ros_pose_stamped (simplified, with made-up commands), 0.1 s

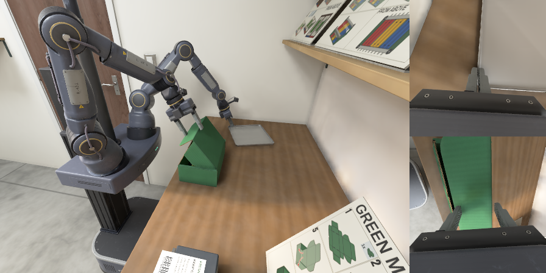R 400 -15 1019, 48 -1 -88, 88 -2 48, 68. L 538 433 840, 41 12 -91, 28 -96 0, 3. Base. Camera 593 -679 1381, -18 85 -50, 98 21 0
right_pose: {position: {x: 0.4005, y: -0.0146, z: 1.0186}, orientation: {x: 0.693, y: 0.678, z: 0.173, w: 0.175}}
right_gripper: {position: 0.0683}
left_pose: {position: {x: 0.5385, y: 0.4330, z: 0.8400}, orientation: {x: -0.966, y: -0.141, z: -0.215, w: 0.030}}
left_gripper: {position: 0.0028}
base: {forward: 0.0000, left: 0.0000, turn_left: 0.000}

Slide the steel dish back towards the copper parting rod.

right_pose: {position: {x: 0.4005, y: -0.0144, z: 0.9920}, orientation: {x: 0.689, y: 0.679, z: 0.177, w: 0.181}}
right_gripper: {position: 0.0684}
left_pose: {position: {x: 0.5467, y: 0.4321, z: 0.8401}, orientation: {x: -0.966, y: -0.141, z: -0.215, w: 0.030}}
left_gripper: {position: 0.0001}
